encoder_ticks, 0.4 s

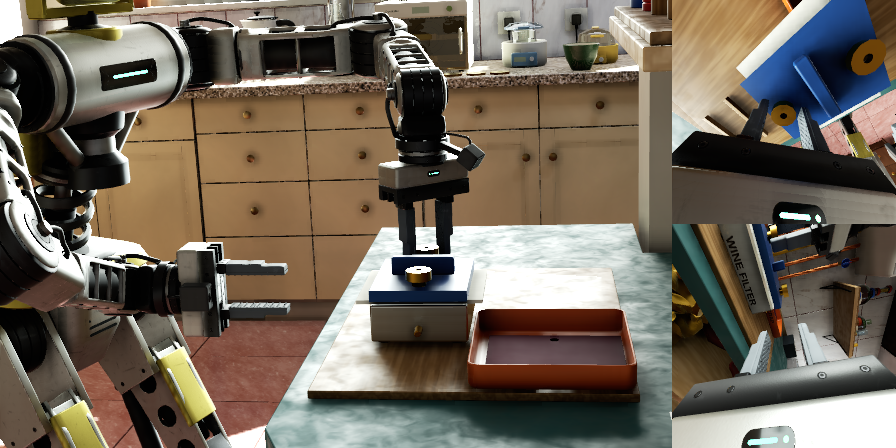R joints 57 39 -125 127 -57 -91 20, 373 -78 84, 95 30 0, 0 1 100, 40. L joints 91 25 -98 83 -88 82 -155, 495 100 97, 0 0 -100, -55 -84 0, 42. Torso joints 390. Base. Camera 1087 -1208 469, -47 85 -22, 88 47 -6
2698,2487,629,3491,1395,1016,2276,40,3082,2335,928,2997,1045,2983,280,42,390,0,0,2048

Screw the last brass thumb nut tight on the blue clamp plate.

2698,2486,629,3491,1395,1016,2276,40,3081,2337,930,3000,1042,2982,477,42,390,0,0,2048
